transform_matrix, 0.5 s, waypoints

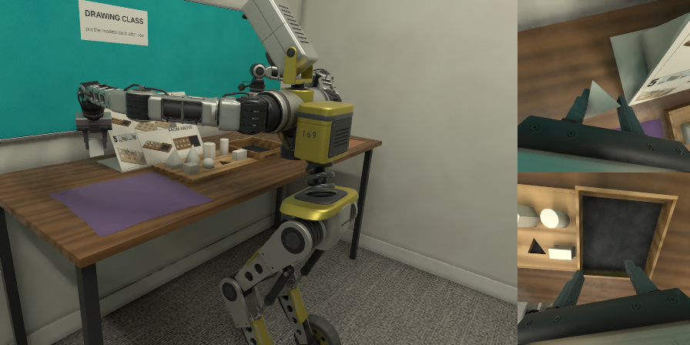R 401 -259 172, 0 -1 -100, 29 -96 1, 71. L 650 343 106, 31 -17 -94, -48 -88 0, 46. Base. Camera -569 989 437, 57 -76 -31, -79 -61 5
right matrix: 0.956 0.293 0.004 0.401 0.293 -0.956 -0.007 -0.259 0.002 0.007 -1.000 0.172; gripper: 0.071
left matrix: 0.823 -0.478 0.306 0.650 -0.448 -0.878 -0.166 0.343 0.349 0.000 -0.937 0.106; gripper: 0.046
base: 0.000 0.000 0.000

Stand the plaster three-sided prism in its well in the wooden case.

right matrix: 0.956 0.293 0.004 0.401 0.293 -0.956 -0.006 -0.259 0.002 0.007 -1.000 0.172
left matrix: 0.724 -0.633 0.273 0.601 -0.592 -0.774 -0.225 0.267 0.354 0.002 -0.935 0.178; gripper: 0.036
